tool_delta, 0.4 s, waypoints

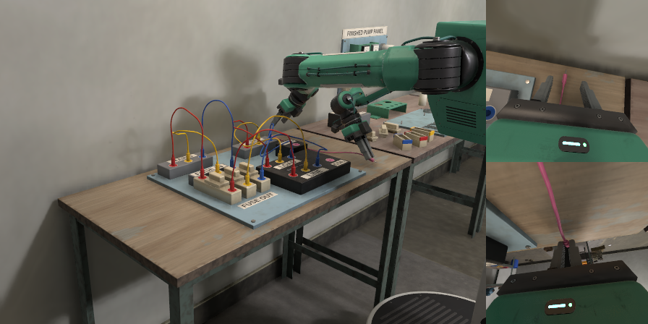R 452 529 1533, 43 80 -41, 69 0 73, 11. L 156 489 1826, -45 79 43, 69 0 73, 56. Base. Camera 558, 1 34 94, 100 -2 0

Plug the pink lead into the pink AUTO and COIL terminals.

R495496477500536500489 L495502511500536500500 B500500500
